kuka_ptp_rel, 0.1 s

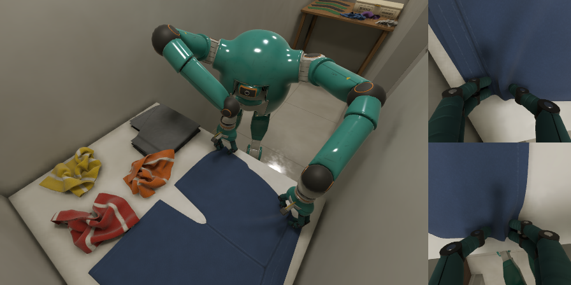R joints 145 44 -117 112 -70 55 17, 436 -44 818, 1 -2 -100, -42 -91 1, 28, tips 0 -23 146, 12 24 146, -12 22 146. L joints 128 55 -115 66 -62 68 -105, 651 242 819, 3 0 -100, -70 -72 -3, 29, tips 0 24 146, 12 -22 147, -12 -22 147. Torso joints 365. Base. Camera 967 52 1490, -63 -17 -76, -29 96 2

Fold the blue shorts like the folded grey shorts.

R: PTP_REL {A1 0.06, A2 -0.11, A3 0.14, A4 -0.17, A5 0.17, A6 0.14, A7 -0.05}
R: GRIP(19.0)
R: SET_thumb({thumb_x 0.0, thumb_y 1.4, thumb_z 0.0})
R: SET_index({index_x 0.0, index_y -1.5, index_z 0.0})
R: SET_middle({middle_x 0.0, middle_y -1.3, middle_z 0.0})
L: PTP_REL {A1 0.20, A2 0.09, A3 -0.02, A4 0.38, A5 -0.06, A6 0.00, A7 0.29}
L: GRIP(18.2)
L: SET_thumb({thumb_x 0.0, thumb_y -1.3, thumb_z 0.0})
L: SET_index({index_x 0.0, index_y 1.3, index_z 0.0})
L: SET_middle({middle_x 0.0, middle_y 1.4, middle_z 0.0})
